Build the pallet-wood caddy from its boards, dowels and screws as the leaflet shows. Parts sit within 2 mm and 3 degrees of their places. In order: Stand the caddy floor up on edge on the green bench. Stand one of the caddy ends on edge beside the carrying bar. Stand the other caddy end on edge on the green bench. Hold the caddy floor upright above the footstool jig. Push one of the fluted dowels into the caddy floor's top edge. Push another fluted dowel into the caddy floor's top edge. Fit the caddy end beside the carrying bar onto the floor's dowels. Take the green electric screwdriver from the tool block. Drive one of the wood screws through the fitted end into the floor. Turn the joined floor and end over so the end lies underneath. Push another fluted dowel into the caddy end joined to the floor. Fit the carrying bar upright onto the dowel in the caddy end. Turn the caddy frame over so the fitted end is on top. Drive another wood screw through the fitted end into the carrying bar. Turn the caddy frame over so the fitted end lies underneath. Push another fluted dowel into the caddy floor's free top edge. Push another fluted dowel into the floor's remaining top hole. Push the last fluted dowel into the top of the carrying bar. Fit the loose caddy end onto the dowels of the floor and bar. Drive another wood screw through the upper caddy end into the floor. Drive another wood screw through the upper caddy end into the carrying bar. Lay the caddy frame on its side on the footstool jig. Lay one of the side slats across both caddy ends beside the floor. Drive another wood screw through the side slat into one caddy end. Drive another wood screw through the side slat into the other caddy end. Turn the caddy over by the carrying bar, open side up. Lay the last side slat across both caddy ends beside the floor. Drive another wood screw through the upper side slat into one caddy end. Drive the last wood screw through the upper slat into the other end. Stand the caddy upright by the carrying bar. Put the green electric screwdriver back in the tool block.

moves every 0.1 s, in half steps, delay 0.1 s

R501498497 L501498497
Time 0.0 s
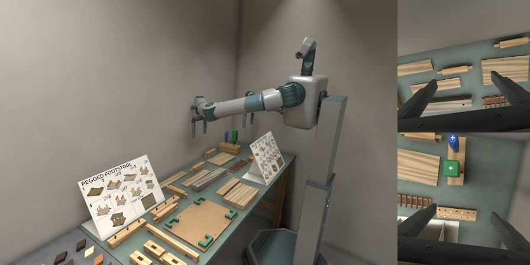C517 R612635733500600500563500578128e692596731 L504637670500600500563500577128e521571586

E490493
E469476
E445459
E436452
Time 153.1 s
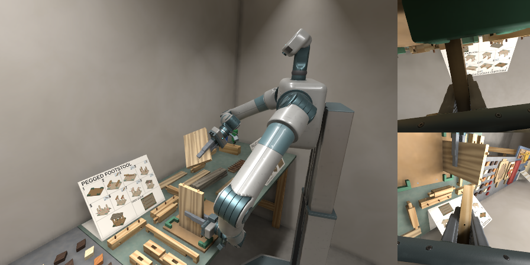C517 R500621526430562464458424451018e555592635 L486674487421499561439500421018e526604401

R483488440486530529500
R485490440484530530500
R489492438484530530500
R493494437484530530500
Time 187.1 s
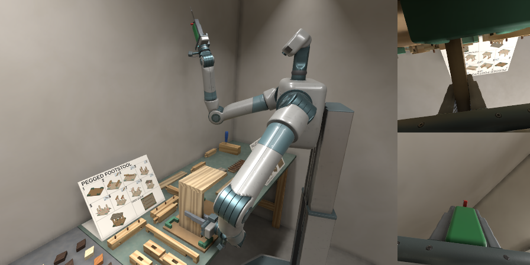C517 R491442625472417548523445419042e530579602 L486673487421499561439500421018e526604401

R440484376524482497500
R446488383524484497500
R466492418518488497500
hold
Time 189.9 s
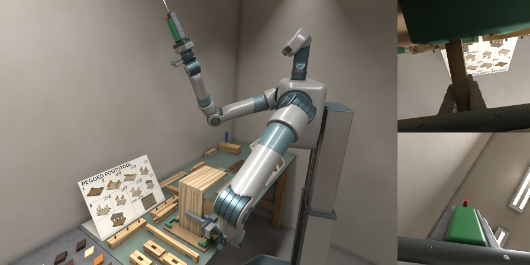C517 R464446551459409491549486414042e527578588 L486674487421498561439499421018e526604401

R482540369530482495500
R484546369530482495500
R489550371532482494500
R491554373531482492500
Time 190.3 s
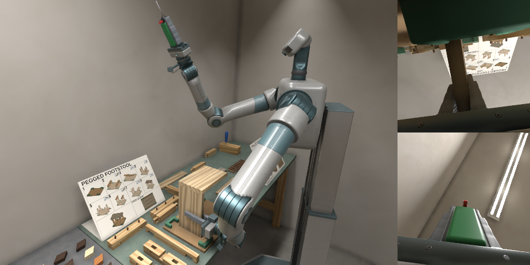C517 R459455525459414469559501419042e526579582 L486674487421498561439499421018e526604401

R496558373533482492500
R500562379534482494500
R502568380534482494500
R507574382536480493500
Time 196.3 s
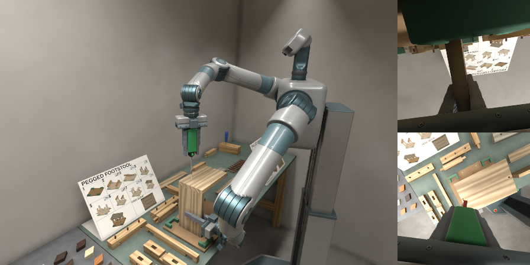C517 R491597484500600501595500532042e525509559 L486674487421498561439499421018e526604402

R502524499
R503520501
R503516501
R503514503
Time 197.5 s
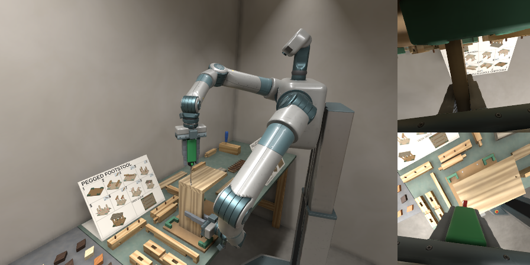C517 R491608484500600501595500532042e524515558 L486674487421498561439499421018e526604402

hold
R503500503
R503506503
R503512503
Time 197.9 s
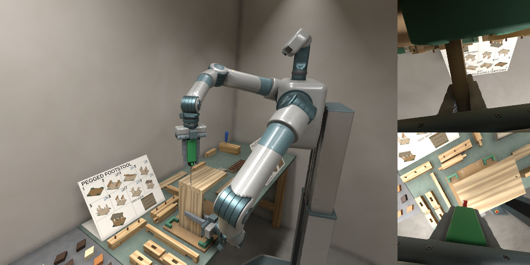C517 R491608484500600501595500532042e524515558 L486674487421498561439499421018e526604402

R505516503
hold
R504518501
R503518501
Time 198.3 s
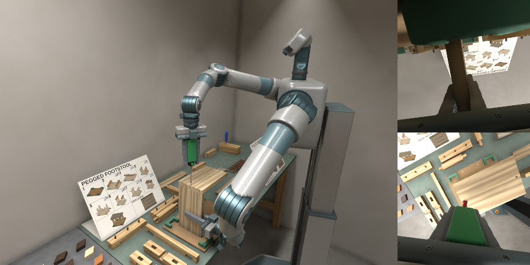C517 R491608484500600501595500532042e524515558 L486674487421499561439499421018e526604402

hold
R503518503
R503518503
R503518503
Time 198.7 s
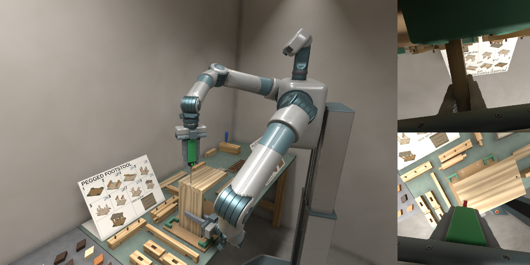C517 R491609484500600501595500532042e523516558 L486674487421499561439500421018e526604402

R503518503
hold
R503518503
hold
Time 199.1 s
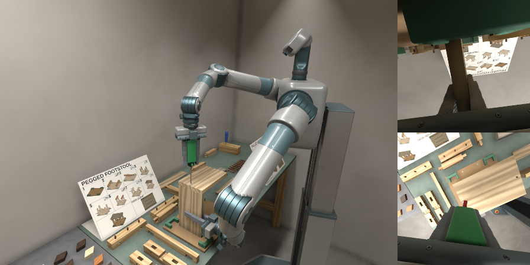C517 R491609484500600501595500532042e523516558 L486674487421499561439500421018e526604402

R503518503
hold
R503518503
hold
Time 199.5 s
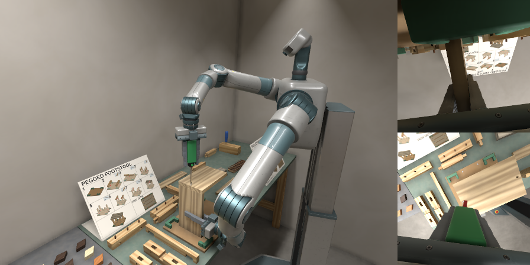C517 R491609484500600501595500532042e523516558 L486674487421499561439500421018e526604401

R503518503
hold
R503518503
R503518503
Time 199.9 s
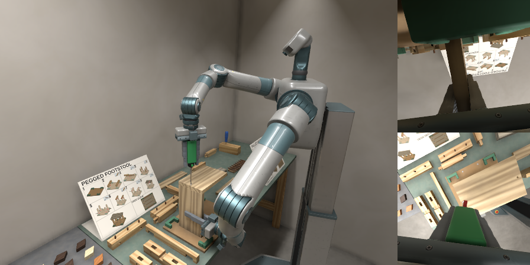C517 R491610484500600501595500532042e523516558 L486674487421499561439500421018e526603401

R503518503
R503518503
R503518503
R503518503
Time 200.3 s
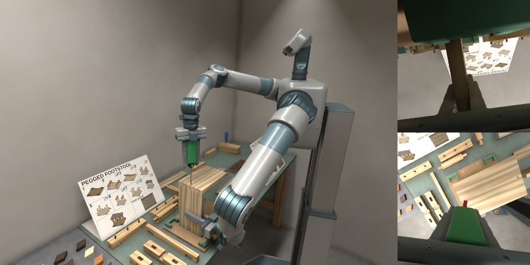C517 R491610484500600500595500533042e523517558 L486674487421499561439500421018e526603401

R503518503
R503520503
hold
hold
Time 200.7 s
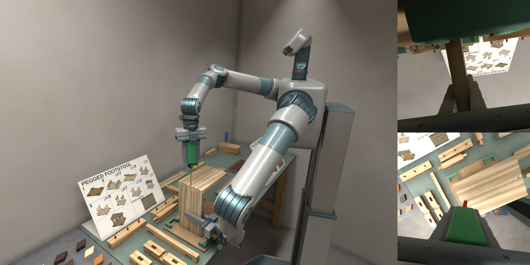C517 R491610484500600500595500533042e523517558 L486674487421499561439500421018e526603401

hold
hold
R503518503
R503518503
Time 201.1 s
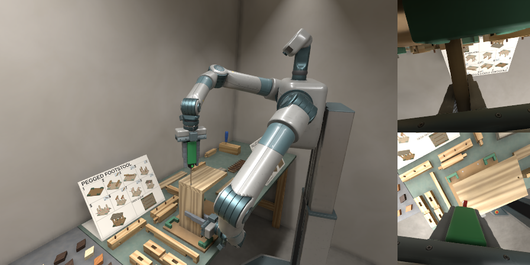C517 R491611484500600501594500533042e523517558 L486674487421499561439500421018e526603401

R503520501
hold
hold
hold
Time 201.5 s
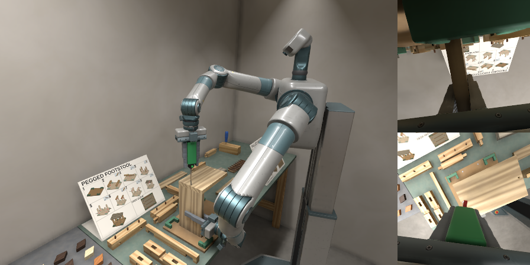C517 R491611484500600501594500533042e523517558 L486674488421499561439500421018e526603401

hold
R503518503
hold
hold
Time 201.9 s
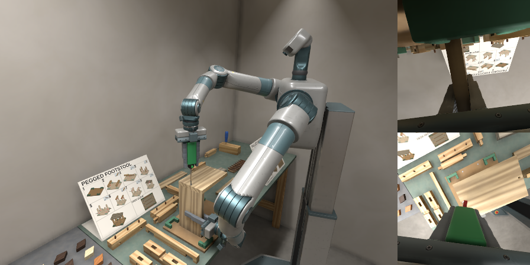C517 R491611484500600501594500533042e523517558 L486674488421499562438500421018e526603401

hold
hold
hold
R503518501
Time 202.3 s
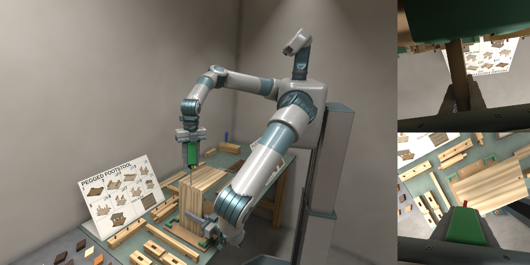C517 R491611484500600501594500533042e523518558 L486674488421499562438500421018e526603401

hold
R503520503
hold
hold
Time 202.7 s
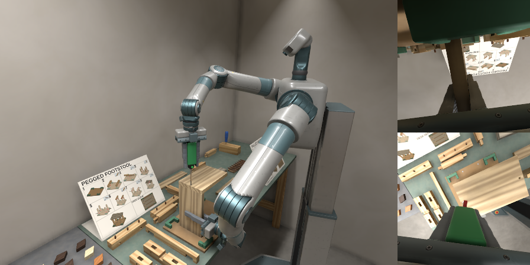C517 R491612484500600501594500533042e523518558 L486674488421499562438500421018e526603402

hold
hold
R503518501
R503520501
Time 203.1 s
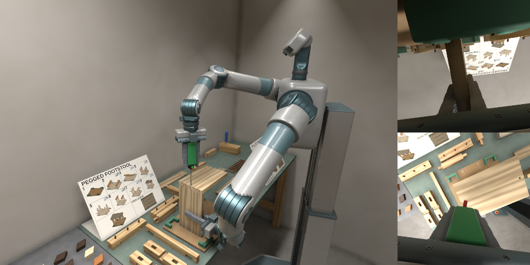C517 R491612484500600501594500533042e523518558 L486674488421499562438500421018e526603401

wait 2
R503516503
R503510503
R503500503500506500500
R503488501
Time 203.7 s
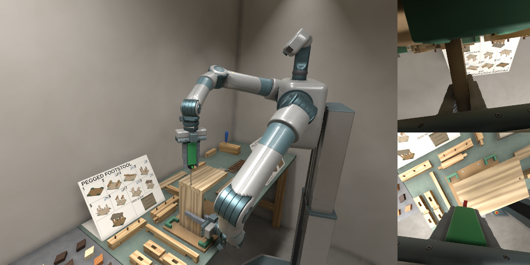C517 R491612484500600501594500533042e523518558 L486674488422499562438500422018e526603401

R503470503
R506450506
R509430516501502502500
R511418530
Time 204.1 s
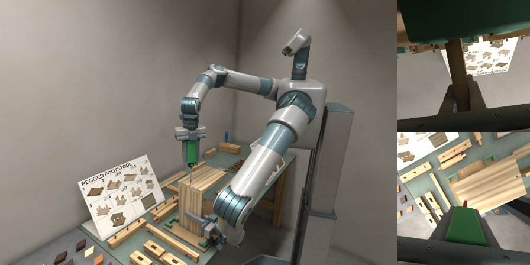C517 R490608484500600501595500531042e524515559 L486673487421499561439500421018e526603401

R516412552
R517408568
R517406574498500501500
R515402575
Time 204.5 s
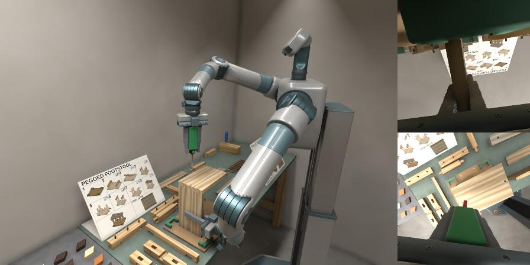C517 R492594491499600501595501530042e526505567 L486673487421499561439499421018e526604401

R508396567e526444561 L504490501
R502392558e527446546 L504480501
R492388547e526452530 L505462503505500494500
R487386538e522458516 L504448507508500493500
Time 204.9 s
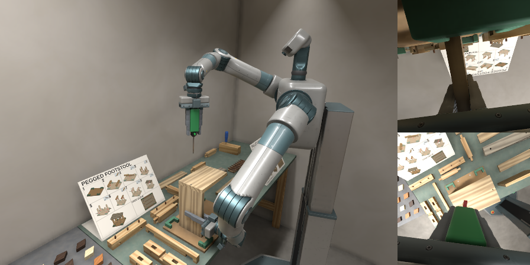C517 R493577503499600500595501530042e530495580 L486673487421500561439499421018e526603401

R482388529e519464500 L511444513517500488500
R481396525501500497500e516470491 L516446518526500481500
R483418518 L520450523533500477500
R489442512 L520458525536500474500
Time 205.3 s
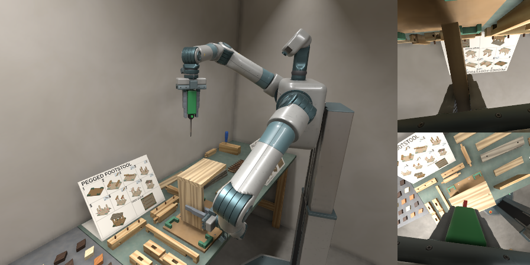C517 R490558509499600500595501530042e534487582 L487665489420500560440510421018e525598397

R496468508 L521470527536500474500
L523482526536500474500e499506509
R503494503 L523488526536500474500e498510513
L523490526536500474500
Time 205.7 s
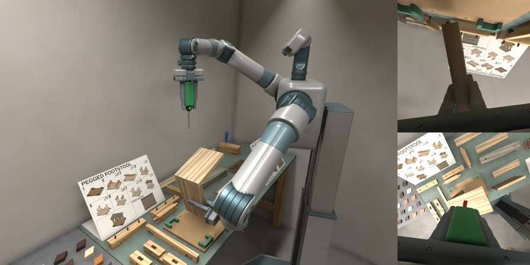C517 R488551510500600501595500530042e535485581 L491659494420500560445539426018e526599397

L523492526533502473500
L521492527533502473500
L523492526533500473500
L523492526536500474500
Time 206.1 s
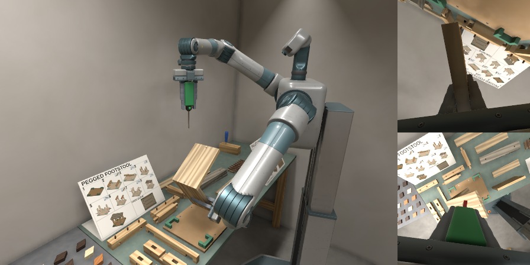C517 R487551510500600500595500530042e535485581 L493658497420501561452560436018e526600398

L522492524534500475500e500516515
L520490525534500475500e498512513
L520490525534500475500e498512513
L520490525534500475500e502512512
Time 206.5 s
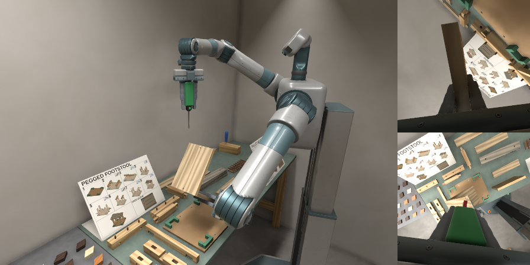C517 R488551510500600501595500530042e535485581 L497658502420501560466582454018e527604401

L520490525534500475500
L520490523532500475500
L520490523532500475500
L520488523532500475500
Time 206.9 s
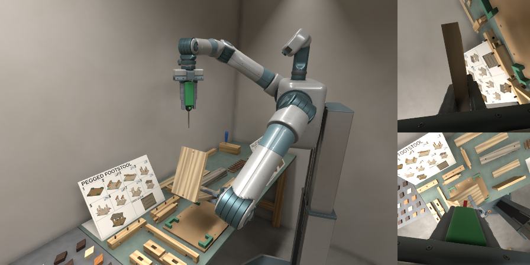C517 R487551510500600500595500530042e535485581 L500657506420502560480593471018e528606402

L520490523534500475500
L520488523532500475500e500510513
L519488521532500475500e500510513
L519488521532500475500e500510513
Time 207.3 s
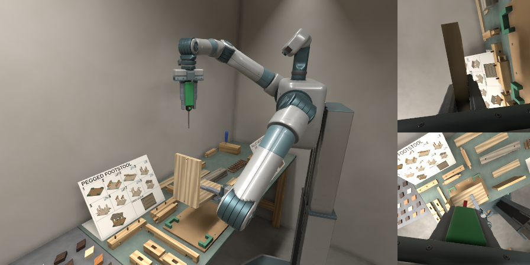C517 R488551510500600501595500530042e535485581 L503655509420502560497600492018e529608403

L517490522532500475500e503512510
L517490522533500477500e504512511
L519490519533500477500
L519490519533500477500
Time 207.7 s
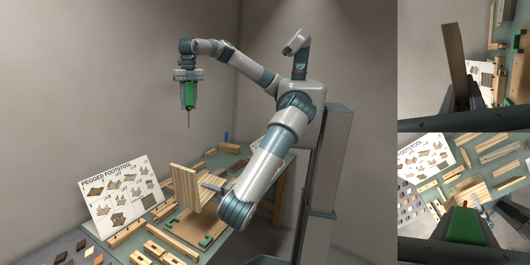C517 R487551510500600500595500530042e535485581 L505654513421502561515597517018e530611406

L516490518532500475500
L516488518530500476500
L516490518530500476500e503510510
L516490518533500477500e502510512
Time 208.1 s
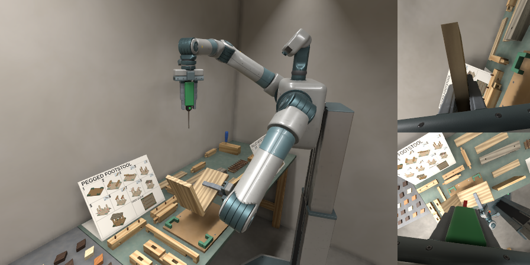C517 R488551510500600500595500530042e535485581 L508653516421502561529589535018e531612406

L514490519533500477500e502510514
L516490518532500475500e506510511
L516490518530500476500e505510509
L516492518530498476500e507512508
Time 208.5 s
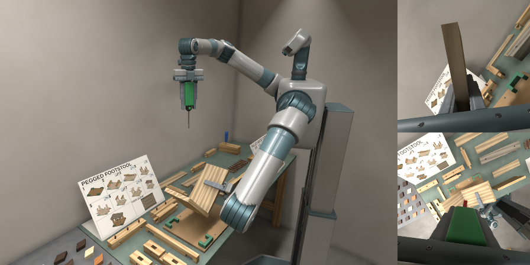C517 R487551510500600500595500530042e535485581 L510652519421502561545571555018e533615408

L516492516533498477500e507512510
L516492516533500477500
L514492517533500477500
L514492517532500475500
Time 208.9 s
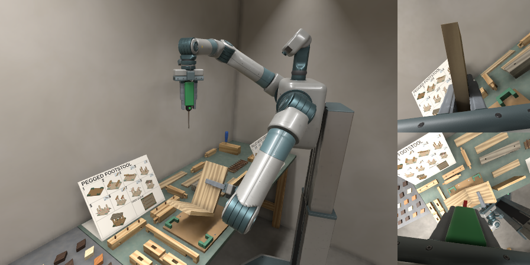C517 R488551510500600500595500530042e535485581 L512651522421502561553552567018e534617410

L516496516532498475500
L516498516532500475500e506512511
L514502517533500477500e504512513
L513508515531500478500e506512513
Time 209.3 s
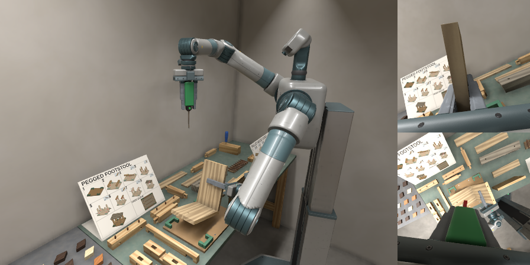C517 R488551510500600501595500530042e535485581 L514651525421502562560524576018e536620412

L512514513527498479500e511514513
L512520511522498483500
L509526508515500489500
L506530505
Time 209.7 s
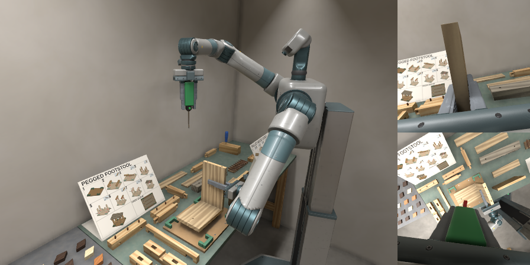C517 R487551510500600500595500530042e535485581 L516654527421502561561504579018e538622413

L505530503
L504526501
L503518501
L503508501
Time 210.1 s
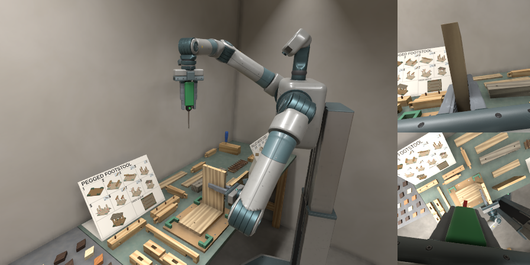C517 R487551510500600501595500530042e535485581 L516660527421501562562499579018e540624415

L503504501
hold
hold
hold
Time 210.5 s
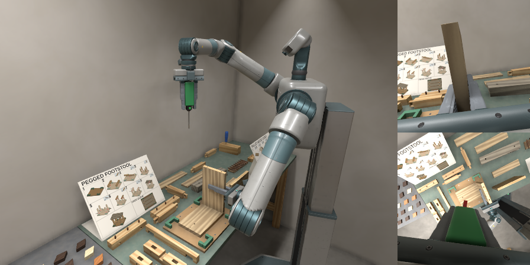C517 R488551510500600500595500530042e535485581 L516661527421501561561500579018e540624415

L503498501500500500500
hold
hold
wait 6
L503498501500500500526
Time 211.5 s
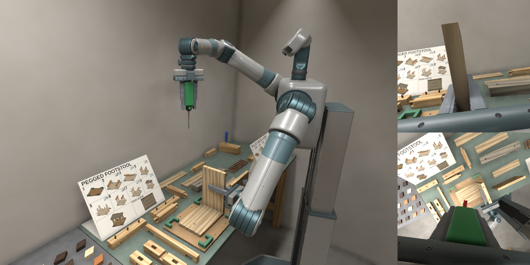C517 R488551510500600501595500530042e535485581 L516661527421501561561500579018e540624415

hold
hold
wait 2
L503502501
L508502498
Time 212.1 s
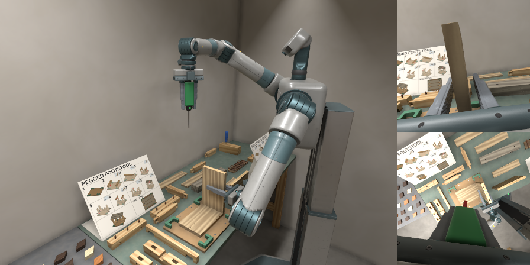C517 R488551510500600500595500530042e535485581 L516661527421501561561500579044e540624415

L518502490
L533500479
L553498462
L570498449e531498465
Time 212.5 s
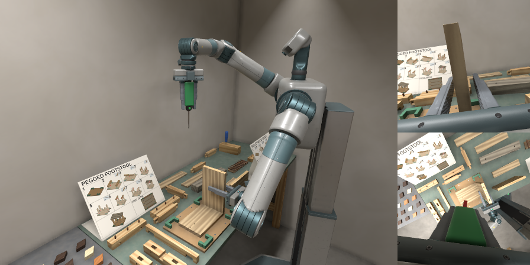C517 R487551510500600500595500530042e535485581 L519661525421501561561500579044e542625414

L580496441e534496460
L585494438e537496459
L582492434e540492454
L578486429e539486450
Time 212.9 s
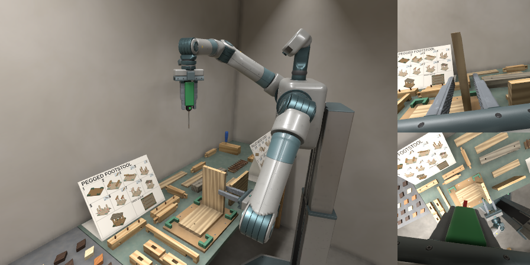C517 R488551510500600500595500530042e535485581 L534660513421502562562500579044e550624405

L571476419e534474441
L566466410e529462432
L562458403e525452427
L559456400e525448427
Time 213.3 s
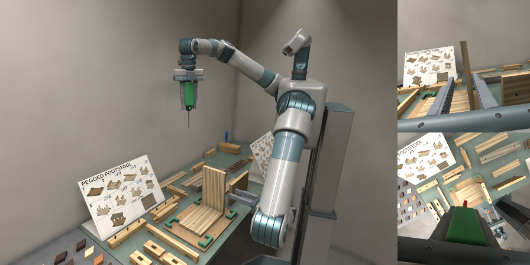C517 R488551510500600500595500530042e535485581 L546656498421502562562500579044e556618394

L556454398e523444428
L556454398e524440430
L556454398e523438434
L557454400e523436438
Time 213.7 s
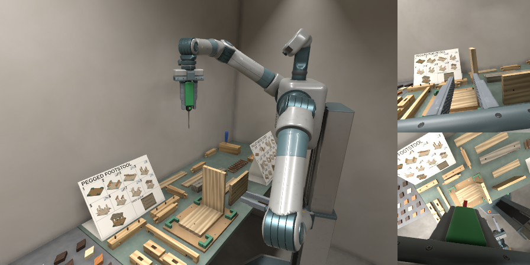C517 R488551510500600501595500530042e535485581 L554649482421502562562500579044e559611384

L554454404e529436440
L548460414e534436441
L538468434e530448455
L527478458
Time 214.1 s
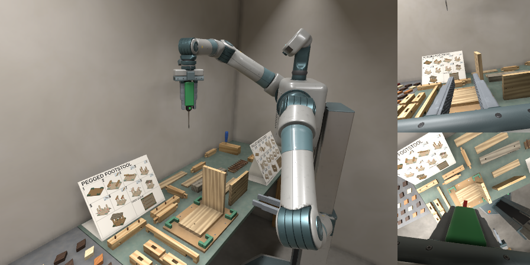C517 R488551510500600500595500530042e535485581 L564641464421502562562500579044e566597371

L515488481
hold
hold
L503498501
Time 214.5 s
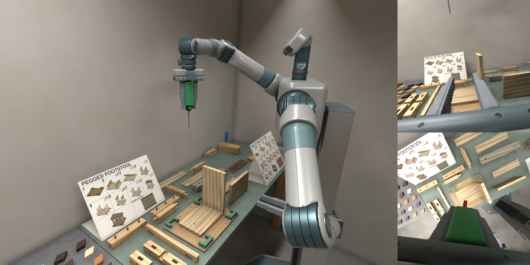C517 R488551510500600500595500530042e535485581 L565640462421501562562500579044e567595370

hold
hold
hold
hold
L505498503
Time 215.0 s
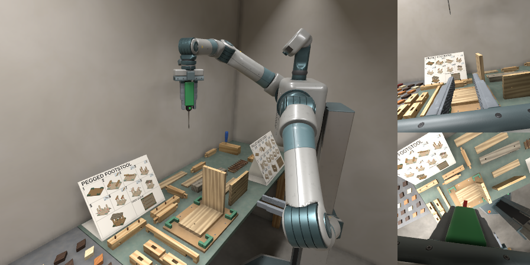C517 R488551510500600501595500530042e535485581 L565640461421501561561500579044e567595370

hold
hold
hold
B500499499
B501493493
